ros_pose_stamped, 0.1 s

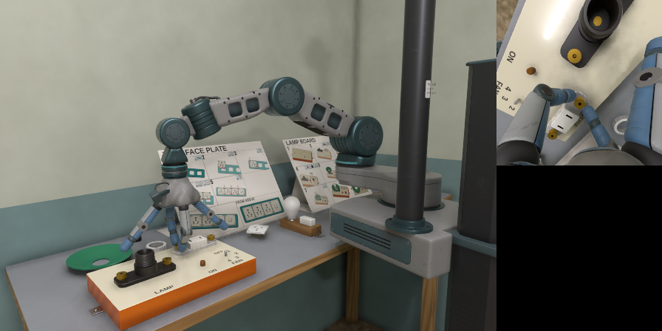R 271 551 70, 0 0 -100, 100 7 0, 24, tips 0 -21 158, 124 0 138, 0 22 158, -124 0 138. Base. Camera -506 764 374, 88 -46 -15, -47 -88 -2
pose: {position: {x: 0.2714, y: 0.5508, z: 0.0700}, orientation: {x: 0.682, y: 0.731, z: 0.000, w: 0.000}}
gripper: {position: 0.0236}
thumb: {thumb_x: 0.0000, thumb_y: -0.0208, thumb_z: 0.1576}
index: {index_x: 0.1237, index_y: 0.0000, index_z: 0.1384}
middle: {middle_x: 0.0000, middle_y: 0.0218, middle_z: 0.1579}
ring: {ring_x: -0.1237, ring_y: 0.0000, ring_z: 0.1384}
base: {forward: 0.0000, left: 0.0000, turn_left: 0.000}

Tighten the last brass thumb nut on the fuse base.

pose: {position: {x: 0.2716, y: 0.5502, z: 0.0707}, orientation: {x: 0.682, y: 0.731, z: 0.000, w: 0.000}}
gripper: {position: 0.0241}
thumb: {thumb_x: 0.0000, thumb_y: -0.0209, thumb_z: 0.1576}
index: {index_x: 0.1233, index_y: 0.0000, index_z: 0.1387}
middle: {middle_x: 0.0000, middle_y: 0.0216, middle_z: 0.1579}
ring: {ring_x: -0.1235, ring_y: 0.0000, ring_z: 0.1385}
base: {forward: -0.0002, left: 0.0000, turn_left: 0.000}
